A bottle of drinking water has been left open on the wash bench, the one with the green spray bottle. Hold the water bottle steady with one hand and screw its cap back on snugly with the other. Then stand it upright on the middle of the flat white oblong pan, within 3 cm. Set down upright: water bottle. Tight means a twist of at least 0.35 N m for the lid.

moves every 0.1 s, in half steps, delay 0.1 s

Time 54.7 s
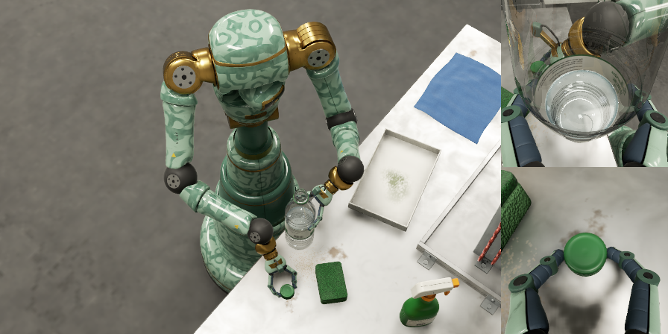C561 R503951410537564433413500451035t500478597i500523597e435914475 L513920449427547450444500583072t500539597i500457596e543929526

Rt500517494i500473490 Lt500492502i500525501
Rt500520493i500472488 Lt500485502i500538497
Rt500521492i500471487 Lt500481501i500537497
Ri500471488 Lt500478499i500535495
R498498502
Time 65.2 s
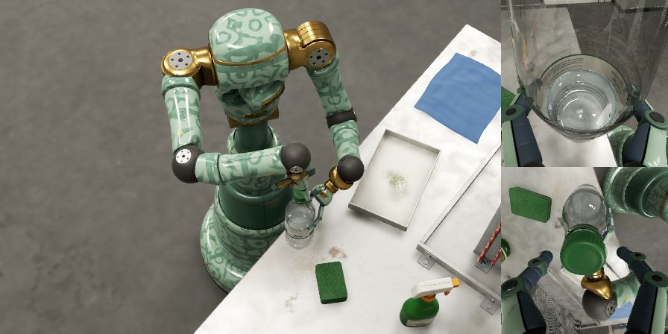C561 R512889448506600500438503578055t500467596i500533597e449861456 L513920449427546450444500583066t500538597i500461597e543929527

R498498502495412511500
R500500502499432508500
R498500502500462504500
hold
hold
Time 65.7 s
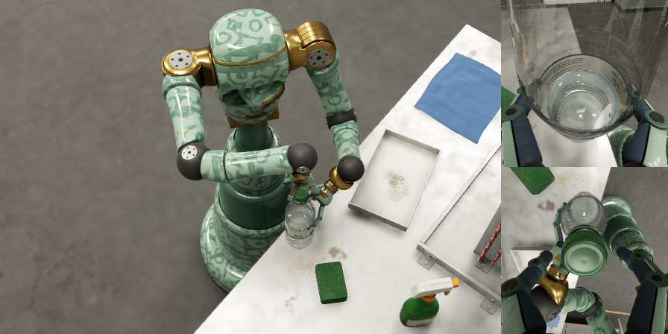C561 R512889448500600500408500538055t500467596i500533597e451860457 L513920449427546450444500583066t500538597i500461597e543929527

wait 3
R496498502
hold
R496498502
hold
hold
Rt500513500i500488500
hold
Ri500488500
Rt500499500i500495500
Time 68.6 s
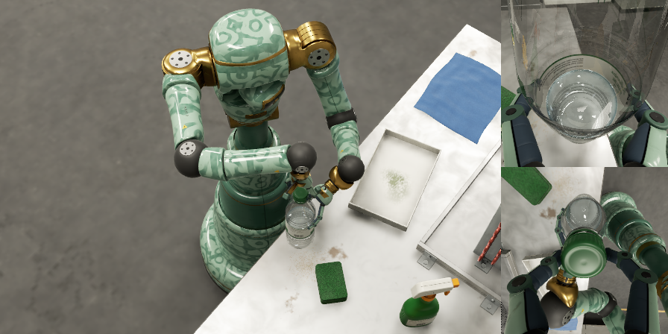C561 R512889448500600500430500571031t500478596i500520596e450858457 L513920449427546450444500583066t500538597i500461597e543929526

R496500502500600500500
R496500502500602500500
R496500502500604500500
R498500502500604500500
R498500502500602500500e500490502
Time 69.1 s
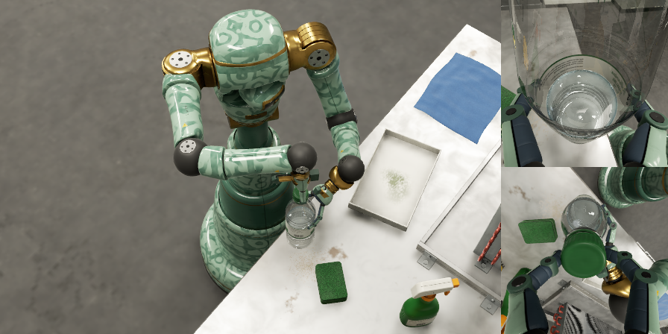C561 R512889448499600500507500600031t500478596i500520596e450856457 L513920449427546450444500583066t500538597i500461597e543930526

R498500502500602498500
R496500500500604498500
R496500500500604500500
R496498502500604500500
R496498502500602500500
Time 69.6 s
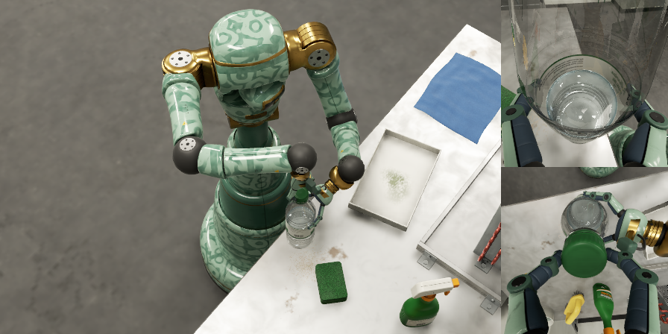C561 R512889448500600500585500553031t500479595i500520595e450855457 L513920449427546450444500583066t500538597i500461597e543929526

R496500502500602500500e500488502
R496500502500604500500
R496498500500604500500
R496498500500604500500
R496498502500602500500
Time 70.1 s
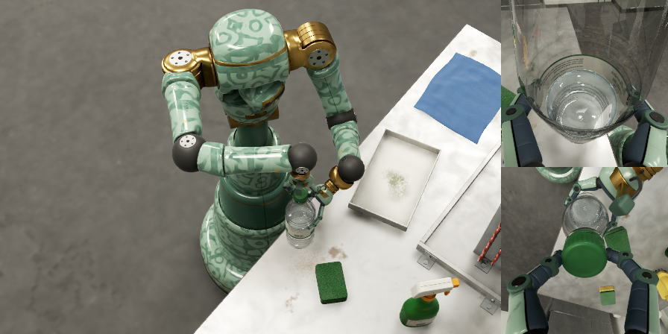C561 R512890448500600500592500462031t500479595i500520595e450852458 L513920449427546450444500583066t500538597i500461597e543929526

R496498502500602500500e500490502
R498498502500604500500
R498498502500604500500
R496498502500600500500e500492502
R496498500500588500500
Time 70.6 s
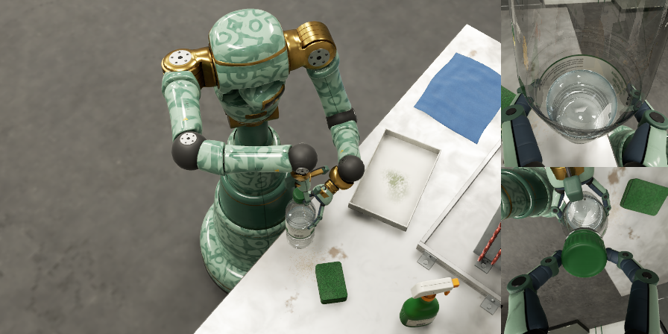C561 R512890448500600500523501403031t500479595i500520595e450850458 L513920449427546450444500583066t500538597i500461597e543929527

R496498500500574498500
R496498502500556498500
R496498502500542500500e500488504
R496498502500530500500
R496498502500520500500
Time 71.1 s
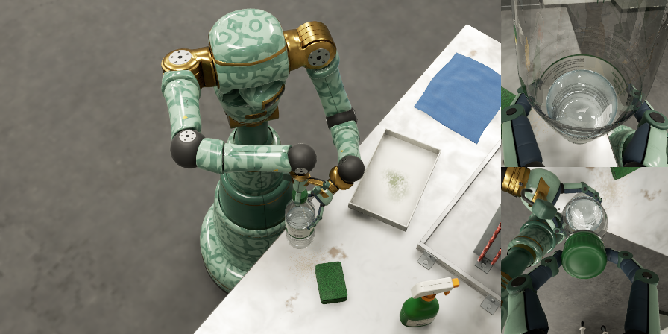C561 R512890448500600500468500405030t500479595i500520595e449848459 L513920449427546450444501583066t500538597i500461597e543929526

L498502500
hold
L498502500502498500500
hold
Rt500531483i500458469
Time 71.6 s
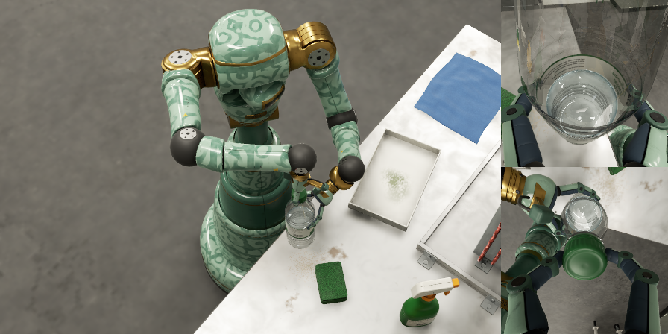C561 R512890448500600500464501407030t500480595i500520595e449848459 L513920449426546451445501583066t500539597i500461597e544929526

Rt500512497i500478493
Rt500499500i500501500
Rt500497500i500502500
Rt500495500i500504500
R498500502500502500500t500491500i500507500
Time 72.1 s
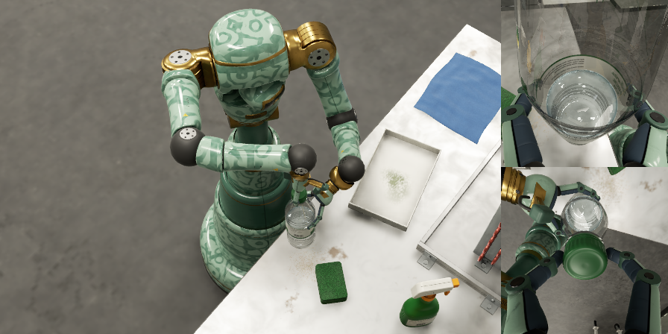C561 R512890448500600500463501407036t500477595i500524596e449848459 L513920449427546450444501583066t500538597i500461597e544929526

Rt500493501i500508500
Ri500505501
hold
hold
hold
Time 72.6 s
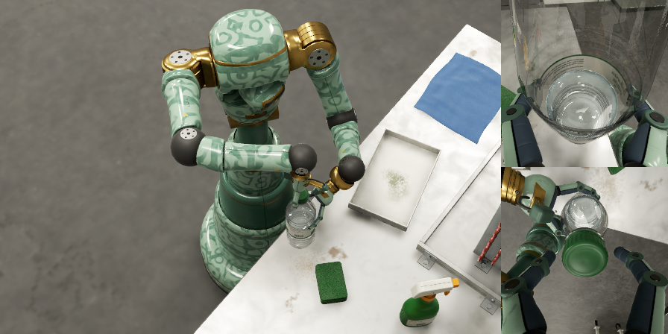C561 R512890448500600501462501407051t500469596i500531597e450848459 L513920449427547450444500583066t500538597i500461597e544929526

hold
hold
hold
hold
hold
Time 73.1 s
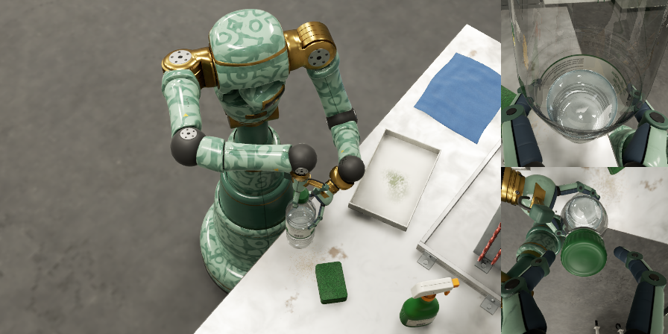C561 R512890448500600501462501407051t500469596i500531597e450848459 L513920449427547450444500583066t500538597i500461597e544929526

hold
hold
R496498502500460500500
R496498502498420500500
R496498500498406500500
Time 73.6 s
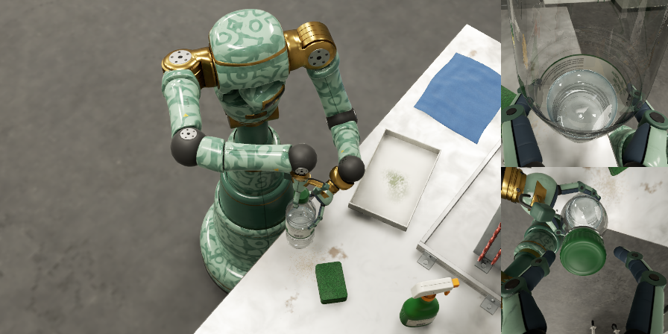C561 R512890448500600500490500400051t500469596i500531597e450849458 L513920449427547450444500583066t500538597i500461597e544929526

R496500502500404500500
R496500502500402500500
R496498502500402500500e502508498
R496498502500404500500
R498498502500404500500
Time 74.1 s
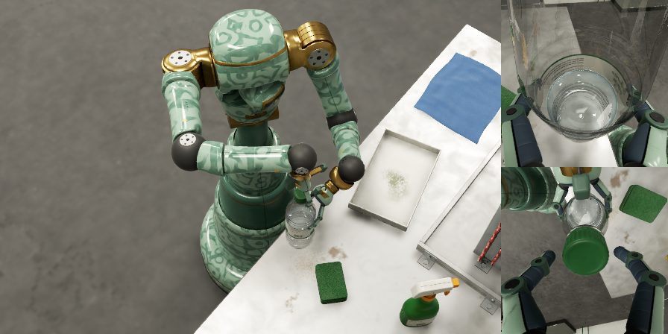C561 R512890448500600500565500424051t500469596i500531597e449852458 L513920449427547450444500583066t500538597i500461597e543929526

R498500502500402500500
R496500502500408500500e502504500
R496498502500442500500
hold
hold
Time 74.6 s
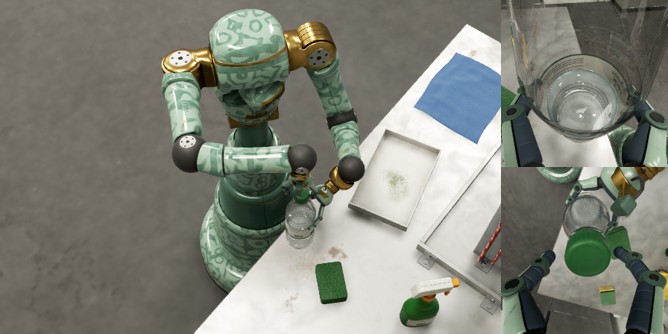C561 R512890448500600500599500483051t500469596i500531597e450853457 L513920449427547450444500583066t500538597i500461597e544929526

R498500502500500500500
hold
Rt500506500i500495499
R498498502t500512500i500489499
R500498502t500512500i500488500
R500498502t500505499i500492499
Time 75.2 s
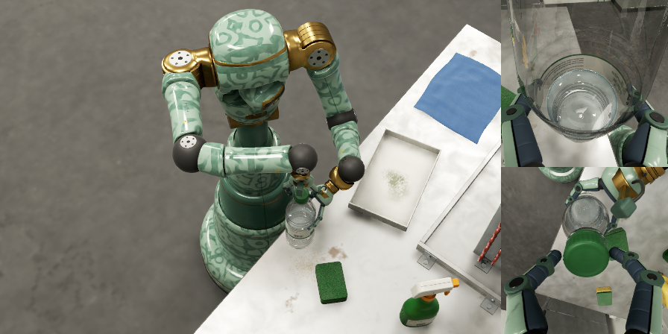C561 R512890448499600500599501484035t500478596i500523597e450853458 L513920449427547450444500583066t500538597i500461597e544929526

Rt500518494i500473490
Rt500533481i500458470
Rt500539472i500455457
Rt500538472
Rt500538471i500455455
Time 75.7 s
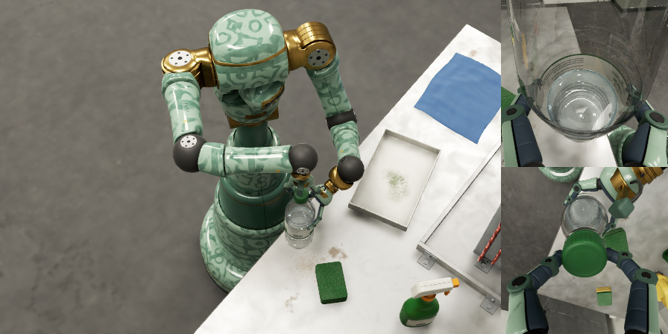C561 R512890448500600500599500484031t500479595i500520596e450853458 L513920449427547450444500583066t500538597i500461597e543929526

Rt500538472i500455456
hold
hold
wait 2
R500496502
hold
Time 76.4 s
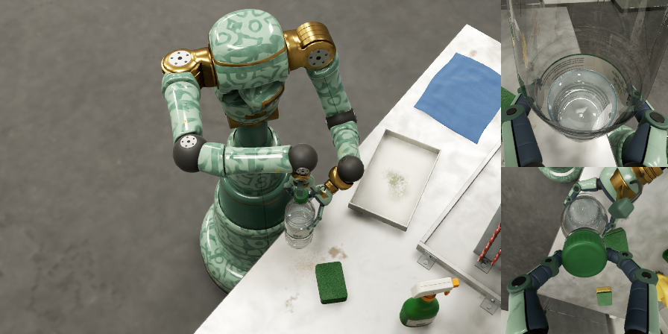C561 R512890448499600500599501483031t500479595i500520596e450853458 L513920449427547450444500583066t500538597i500461597e543929526

hold
hold
R500498502500512500500
R500498502500522500500
R500496502500522498500
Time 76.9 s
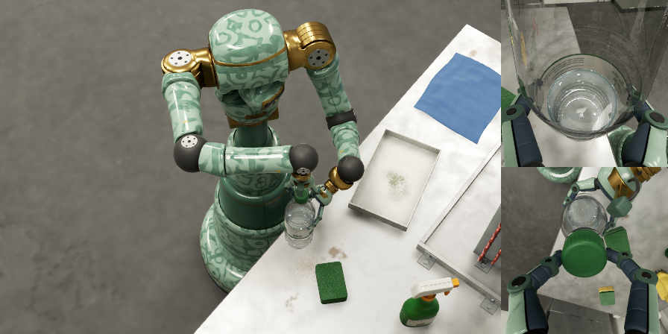C561 R513890448499600500597501476030t500479595i500520596e451853458 L513920449427547450444500583066t500538597i500461597e543929526

R498496502500518498500
R498498502500516500500
R498498502500516500500
hold
hold
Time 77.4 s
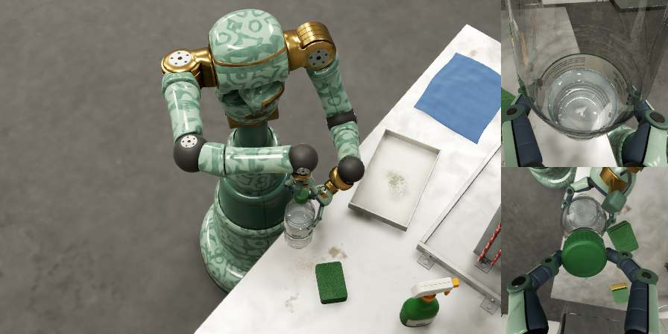C561 R512890448500600500593500464030t500479595i500520596e450853458 L513920449426546451445500583066t500538597i500461597e544929526

hold
Rt500524490i500467483
Rt500499500i500497500
Rt500498500i500502500
Rt500496500i500504500
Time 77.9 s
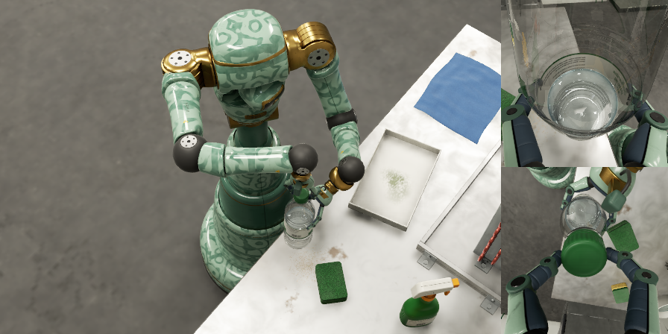C561 R512890448500600500593500464035t500476596i500522596e450853458 L513920449426547451445500583066t500539597i500461597e544929526

Rt500491500i500511500
Rt500486500i500514500
Rt500490500i500510500
Rt500496501
hold
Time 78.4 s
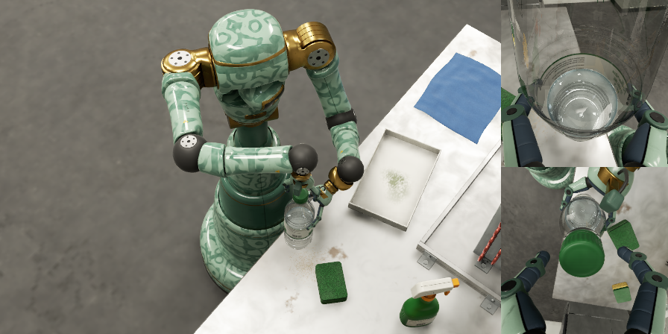C561 R512890448500600500593500463060t500464596i500534597e450853458 L512920449427547450444500583066t500539597i500461597e543929526

hold
hold
hold
hold
hold
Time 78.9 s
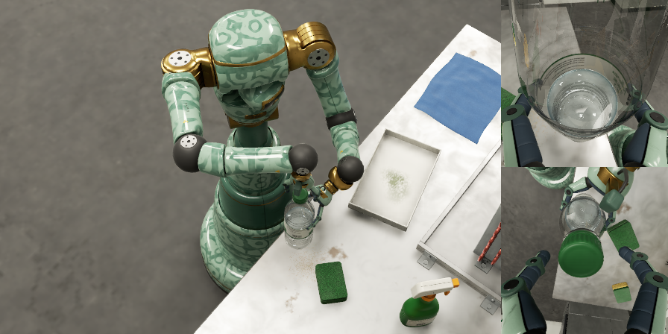C561 R512890448500600500593500463060t500464597i500535597e450853458 L512920449427547450444500583066t500539597i500461597e543929526

R500494504
R500484504
R495468505498500496500
R487452506495500491500
R473444511492500481500
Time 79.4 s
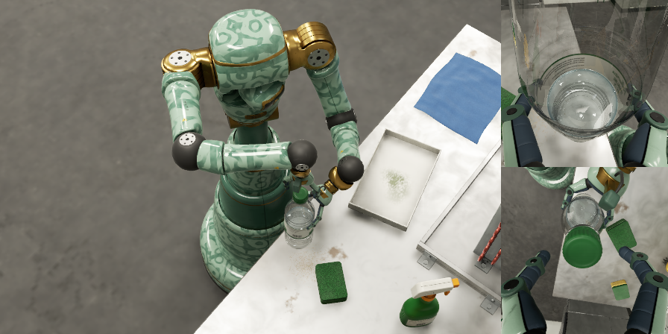C561 R512884448503600499593497463060t500464597i500535597e448850458 L513920449427547450444500583066t500539597i500461597e543929526

R458446519491500473500
R444450523488500467500e406488505
R439456525486500465500 L500496502
R441460525488500467500 L500490502
R444462523489500471500 L500480502
